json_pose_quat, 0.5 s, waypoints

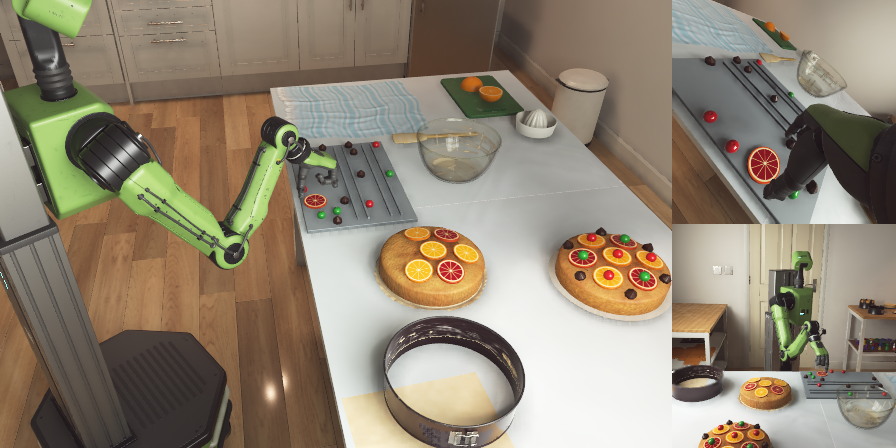R 541 -198 58, 1 1 -100, 98 -20 1, 55, tips 15 -1 125, 15 95 126, 6 43 74, -10 41 66. Base. Camera -259 -1182 907, 52 60 -61, 75 -66 0
{"arm": {"position": [0.541, -0.198, 0.058], "rotation": [0.002, -0.774, -0.633, -0.008], "gripper": 0.055, "thumb": [0.015, -0.001, 0.125], "index": [0.015, 0.095, 0.126], "middle": [0.006, 0.043, 0.074], "ring": [-0.010, 0.041, 0.066]}, "base": [0.000, 0.000, 0.000]}

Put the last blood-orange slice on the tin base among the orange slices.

{"arm": {"position": [0.539, -0.188, 0.052], "rotation": [0.002, -0.762, -0.648, -0.006], "gripper": 0.054, "thumb": [0.015, 0.000, 0.125], "index": [0.015, 0.094, 0.125], "ring": [-0.010, 0.041, 0.065]}}
